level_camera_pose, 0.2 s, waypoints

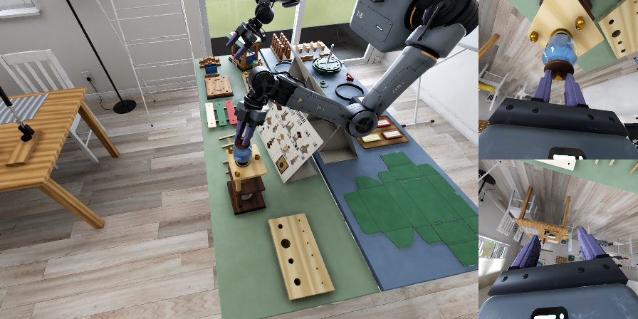R -46 507 1088, -70 71 -10, 42 29 -86, 74. L -8 564 545, -30 90 -31, 70 -1 -71, 28. Base. Camera 974, -3 78 62, 100 3 0
R488627522430571490542529414074 L498641386470590469570499429028 B500500500

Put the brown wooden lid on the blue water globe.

L498640386
